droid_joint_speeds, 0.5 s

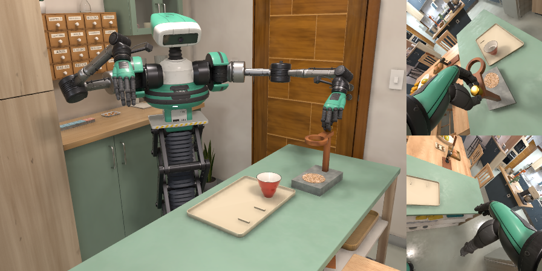R joints 84 60 -46 114 -108 100 -136, 465 -245 397, 0 0 -100, 100 0 0, 96, tips 15 -12 123, 21 106 124, 4 106 125, -13 107 122, -28 104 102. L joints 88 66 -78 47 118 -81 -70, 523 525 230, 1 0 -100, -65 76 0, 22, tips 15 -27 124, 24 -65 125, 6 -64 125, -10 -42 56, -22 -41 52. Torso joints 340. Base. Camera 1775 -295 674, -92 22 -31, 24 97 -3

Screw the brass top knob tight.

[0.00, 0.00, 0.00, 0.00, 0.00, 0.00, 0.00, 0.00, 0.000, 0.000, 0.000, 0.000, 0.000, 0.000, 0.000, 0.000, 0.000, 0.000, 0.000, 0.000, 0.000, 0.000, 0.000, -0.05, 0.28, -0.02, 0.51, -0.18, 0.43, 0.74, 0.74, 0.000, 0.036, 0.009, 0.003, -0.025, 0.006, 0.000, -0.016, 0.004, 0.002, 0.000, 0.000, 0.000, 0.000, 0.000, 0.000, 0.000, 0.000, 0.000]
